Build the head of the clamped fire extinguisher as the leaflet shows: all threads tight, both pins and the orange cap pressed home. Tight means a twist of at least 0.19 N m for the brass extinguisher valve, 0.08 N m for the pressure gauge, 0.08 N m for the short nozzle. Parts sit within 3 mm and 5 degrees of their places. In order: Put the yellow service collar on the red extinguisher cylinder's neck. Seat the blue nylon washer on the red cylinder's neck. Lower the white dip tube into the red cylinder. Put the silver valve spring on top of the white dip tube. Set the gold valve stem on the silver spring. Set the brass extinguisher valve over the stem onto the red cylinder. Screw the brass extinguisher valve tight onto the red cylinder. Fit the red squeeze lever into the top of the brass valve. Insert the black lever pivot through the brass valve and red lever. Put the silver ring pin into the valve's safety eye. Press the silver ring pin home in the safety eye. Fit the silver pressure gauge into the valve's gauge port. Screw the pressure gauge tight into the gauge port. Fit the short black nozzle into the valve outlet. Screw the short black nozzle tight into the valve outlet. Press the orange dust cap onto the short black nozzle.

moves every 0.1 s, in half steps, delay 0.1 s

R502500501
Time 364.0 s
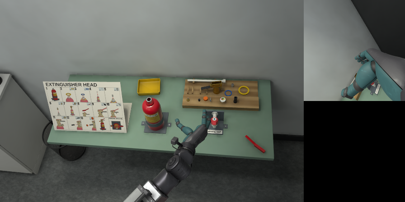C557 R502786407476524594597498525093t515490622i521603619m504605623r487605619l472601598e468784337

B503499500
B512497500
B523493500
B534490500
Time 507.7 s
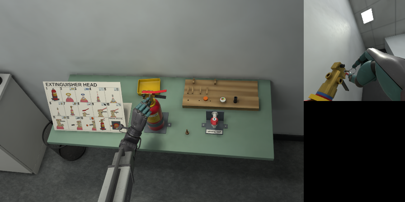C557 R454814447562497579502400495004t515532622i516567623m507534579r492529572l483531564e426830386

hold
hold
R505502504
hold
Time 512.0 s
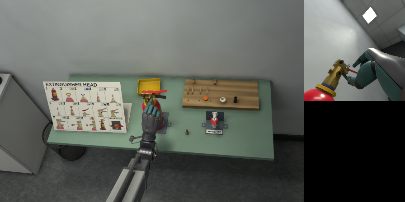C557 R457818447528501596502400501015t515524622i516571623m506536587r491531578l482532570e443830378

R497498510
R493496505
R493496502
R496498502i499500500
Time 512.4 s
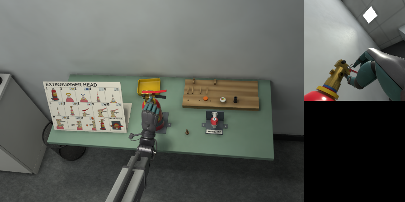C557 R457817449528501596502400501015t515524622i516571623m506536587r491531578l482532570e442830380

hold
Ri500501500
hold
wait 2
R499500502
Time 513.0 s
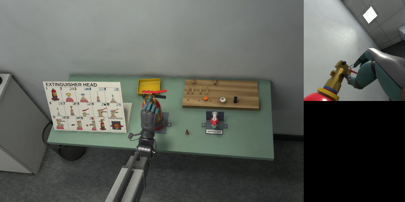C557 R456817449528501596502400501015t515524622i515571623m506536587r491531578l482532570e442830380

hold
hold
hold
R504498485
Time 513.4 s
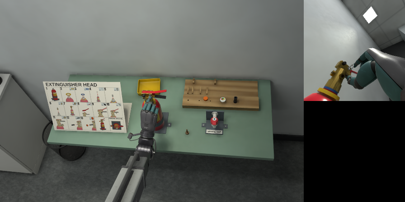C557 R456817449528501596502400501015t515524622i515571623m506536587r491531578l482532570e442830380

R509498469
R525506456
R543518447
R565528442
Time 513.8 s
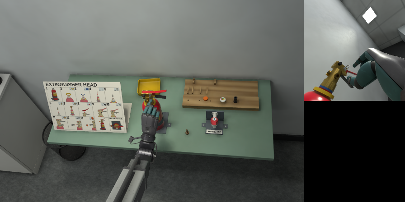C557 R458817443528502596502400501015t515524622i515571623m506536587r491531578l482532570e443829374

R580536441
R574532449
R560526461500500500500
R533516481
